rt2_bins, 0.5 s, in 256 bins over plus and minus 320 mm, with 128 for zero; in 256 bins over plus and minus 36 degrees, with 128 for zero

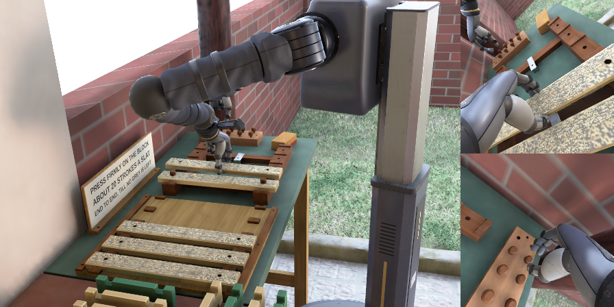R 619 -245 67, 0 0 -100, 96 28 0, 23, tips 15 28 125, 24 66 125, 6 66 125, -10 41 65, -22 39 59. L 400 67 50, 0 0 -100, -28 96 0, 44, tips 15 -16 124, 24 -76 126, 6 -76 125, -10 -43 56, -22 -41 51. Base. Camera -424 1211 691, 52 -76 -39, -83 -55 -5

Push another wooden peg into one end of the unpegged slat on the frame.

0 128 128 128 128 128 128 193 128 128 128 128 128 128 128 128 128 128 128 128 128 128 128 127 127 129 128 128 128 177 128 128 128 128 128 128 128 128 128 128 128 128 128 128 128 128 128 128
